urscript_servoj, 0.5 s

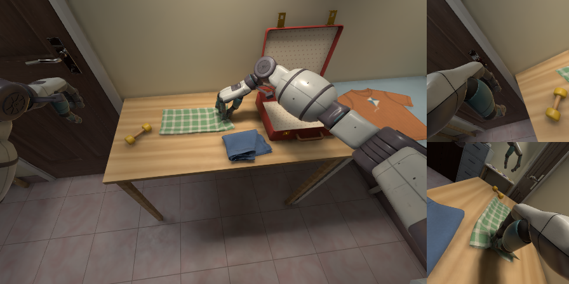R joints 78 37 -53 79 99 -69 -64, 772 -120 28, 0 17 -98, 3 98 17, 0, tips 18 49 153, 29 60 154, 4 59 154. L joints 41 47 -1 124 30 -84 34, 686 405 185, 20 4 -98, -96 -18 -20, 41, tips 22 -27 153, 29 -88 155, 6 -88 155. Torso joints 435. Base. Head -6 54. Camera 210 -8 600, 58 -6 -81, -10 -99 0
servoj([1.3643, 0.6442, -0.9323, 1.3832, 1.7325, -1.2084, -1.1095]) # right
rq_move(255) # right
set_thumb([0.018, 0.049, 0.153]) # right
set_index([0.029, 0.060, 0.154]) # right
set_middle([0.004, 0.059, 0.154]) # right
servoj([0.7204, 0.8280, -0.0244, 2.1667, 0.5199, -1.4622, 0.5862]) # left
rq_move(168) # left
set_thumb([0.022, -0.027, 0.153]) # left
set_index([0.029, -0.088, 0.155]) # left
set_middle([0.006, -0.088, 0.155]) # left
set_torso([0.435])
set_base([0.000, 0.000, 0.0000])
set_head([-0.1043, 0.9419])

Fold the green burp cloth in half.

servoj([1.4142, 0.6463, -0.9552, 1.4190, 1.6956, -1.2394, -1.0284]) # right
set_thumb([0.026, 0.086, 0.136]) # right
set_index([0.028, 0.037, 0.143]) # right
set_middle([0.007, 0.048, 0.148]) # right
servoj([0.7185, 0.8277, -0.0245, 2.1664, 0.5190, -1.4611, 0.5862]) # left
rq_move(167) # left
set_index([0.030, -0.089, 0.155]) # left
